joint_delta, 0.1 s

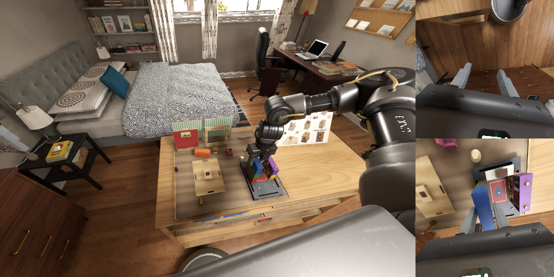R joints 99 49 -119 118 -67 -6 -19, 437 -339 154, 1 0 -100, -9 -100 0, 37. L joints 152 45 -131 118 -79 39 -145, 420 360 462, 0 0 -100, -90 44 0, 59. Torso joints 911. Base. Head -15 47. Camera 127 -21 718, 66 -18 -73, -26 -96 0

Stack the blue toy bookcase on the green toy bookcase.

R500500500500500500500504 B500500500
